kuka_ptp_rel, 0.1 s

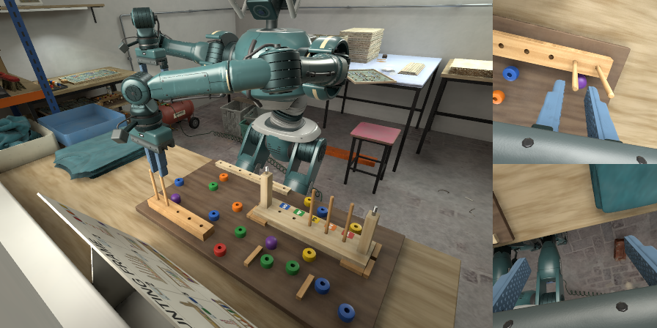R joints 118 82 -87 131 -66 110 -127, 286 -321 282, 0 0 -100, 0 -100 0, 110. L joints 101 4 -104 63 -74 83 -123, 536 -6 165, 0 0 -100, 0 -100 0, 25. Torso joints 332. Base. Camera 848 534 530, -66 -53 -52, -61 79 -3

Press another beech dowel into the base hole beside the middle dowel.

R: PTP_REL {A1 0.04, A2 0.04, A3 0.04, A4 0.05, A5 0.05, A6 0.03, A7 0.03}
L: PTP_REL {A1 -0.60, A2 -0.24, A3 -1.59, A4 0.07, A5 0.26, A6 -1.77, A7 0.00}
